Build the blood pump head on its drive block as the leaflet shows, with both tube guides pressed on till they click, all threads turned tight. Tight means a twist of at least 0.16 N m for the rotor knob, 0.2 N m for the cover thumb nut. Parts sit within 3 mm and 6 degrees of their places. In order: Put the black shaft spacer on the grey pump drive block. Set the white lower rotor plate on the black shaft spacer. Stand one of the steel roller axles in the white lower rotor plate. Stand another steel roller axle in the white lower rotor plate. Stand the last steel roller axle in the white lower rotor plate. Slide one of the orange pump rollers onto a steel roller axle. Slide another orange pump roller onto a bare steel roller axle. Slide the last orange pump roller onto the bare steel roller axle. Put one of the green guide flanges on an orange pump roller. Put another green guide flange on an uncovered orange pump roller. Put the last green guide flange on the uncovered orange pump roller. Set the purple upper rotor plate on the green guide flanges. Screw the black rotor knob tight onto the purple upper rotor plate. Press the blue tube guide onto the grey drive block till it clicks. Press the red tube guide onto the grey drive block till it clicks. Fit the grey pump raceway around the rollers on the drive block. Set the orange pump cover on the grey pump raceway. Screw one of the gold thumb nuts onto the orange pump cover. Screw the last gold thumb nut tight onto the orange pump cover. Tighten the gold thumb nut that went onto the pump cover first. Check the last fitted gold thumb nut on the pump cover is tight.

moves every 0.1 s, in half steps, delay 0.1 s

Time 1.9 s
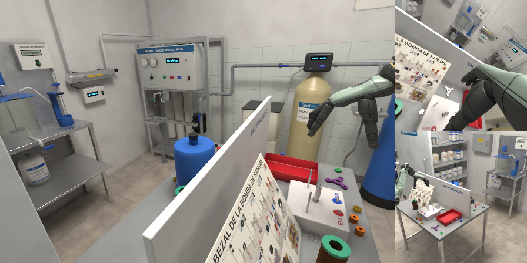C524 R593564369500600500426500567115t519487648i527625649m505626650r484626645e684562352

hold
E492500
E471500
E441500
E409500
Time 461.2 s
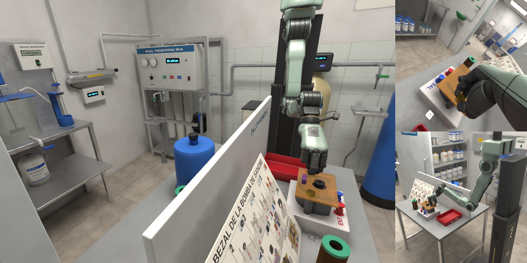C524 R601613403500600499471499404011t511540647i532567649m508575650r487551567e626583512

Rt499500500i500501500m498500500
Rt500499500m499500500
Ri500501500m499501500
Rt502500500i499501500m499501500
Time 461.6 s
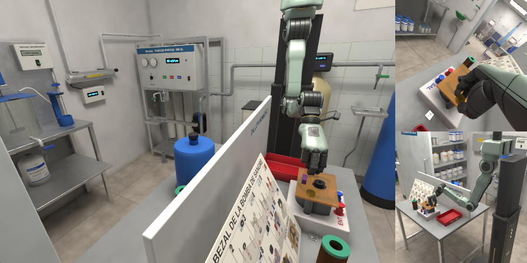C524 R601613403500600499470499405015t508538647i532568649m506576650r487551567e626583512

Rt502498499i499501499m499503500
Rt504493500i500507499m500508500r500499504
Rt508489501i500513500m501511500r500498506
Rt507492501i499514500m501512500r500499506
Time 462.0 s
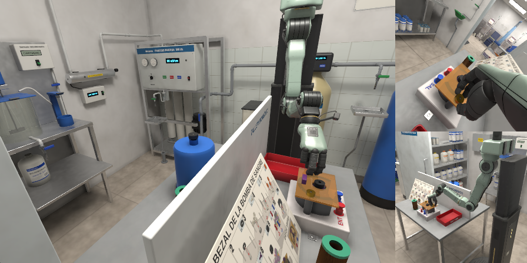C524 R600613403500600499469499405022t511535647i532573649m505578649r487551568e626583512

Rt505497501i498507501m502509500r500499507
Ri499501501m502506500r500499506
Rm503503501r500499505
Rm501498500
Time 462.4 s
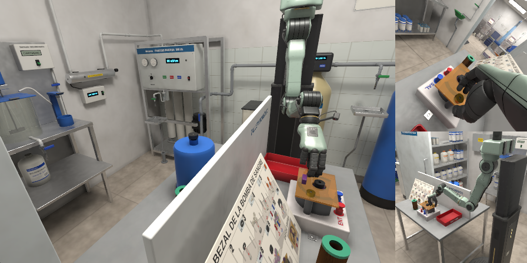C524 R600613403500600499469499405041t518528648i531585650m507591649r487549577e626583512

Ri500499500m500495500
Rm499494500r500500501
Rt501500500i500499500
Rm500497500
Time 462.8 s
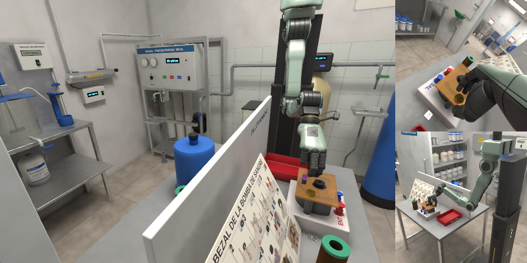C524 R600613403500600499469499405039t519528648i531584650m508587650r487549579e626583512

Rm500498500
hold
Rm500499500
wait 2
R500484502502500500500t500496500i500504500m500504500
R500464502t500492500i499509499m500508500
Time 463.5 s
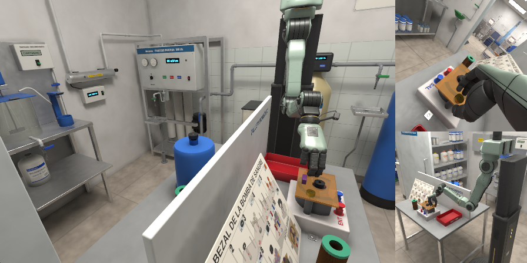C524 R600613403500600499469499405037t520528648i531584650m508584650r487549580e626583512

R500442498t500490500i500511500m500510500
R500432500t500492500i500508500m500508500
R500430500
R500434500
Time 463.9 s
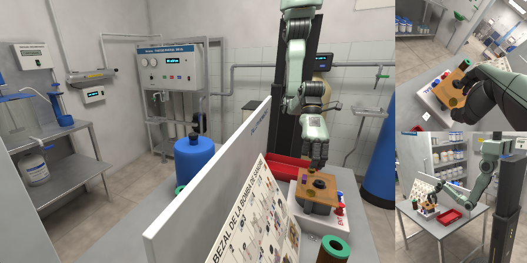C524 R600601403500600500469500405056t519519648i531594650m508594650r487549580e625582508

R500454500
R500474498
hold
R500496500
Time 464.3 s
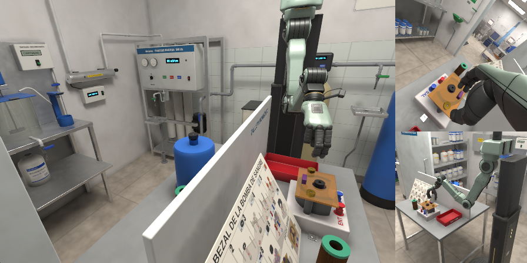C524 R600591403500600500469500405060t519517648i531595650m508596650r487549580e624580503

hold
hold
hold
hold
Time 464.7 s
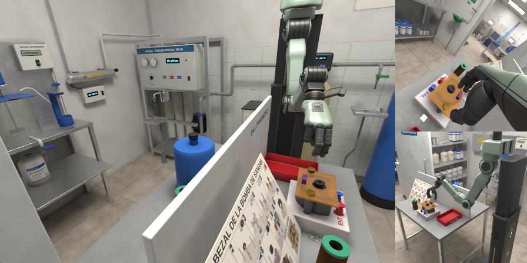C524 R600590403500600500469500405060t519517648i531595650m508596650r487549580e624579503

hold
hold
hold
hold
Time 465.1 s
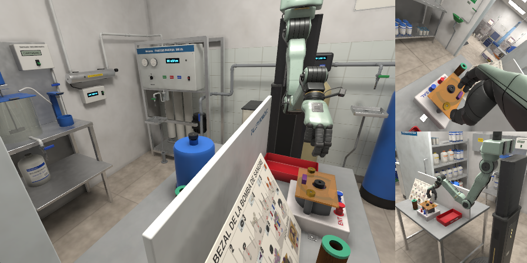C524 R600590403500600500469500405060t519517648i531595650m508596650r487549580e624579503

done
